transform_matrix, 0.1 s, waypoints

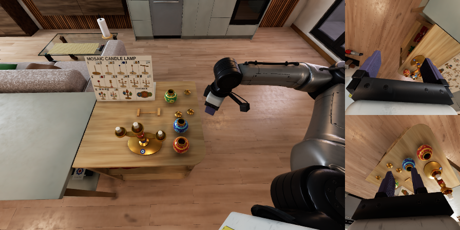R 343 -385 311, 0 0 -100, -27 96 0, 40. L 420 310 445, 0 0 -100, 93 -36 0, 94. Base. Camera 212 -46 753, 40 -36 -84, -66 -75 0
right matrix: -0.963 -0.269 0.005 0.343 -0.269 0.963 -0.001 -0.385 -0.004 -0.002 -1.000 0.311; gripper: 0.040
left matrix: 0.362 0.932 0.001 0.420 0.932 -0.362 -0.001 0.310 0.000 0.002 -1.000 0.445; gripper: 0.094
base: 0.000 0.000 0.000

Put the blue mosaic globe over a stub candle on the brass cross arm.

right matrix: -0.998 -0.034 -0.050 0.350 -0.034 0.999 -0.001 -0.382 0.050 0.000 -0.999 0.302; gripper: 0.063
left matrix: 0.366 0.930 0.002 0.421 0.930 -0.366 -0.003 0.310 -0.002 0.003 -1.000 0.445
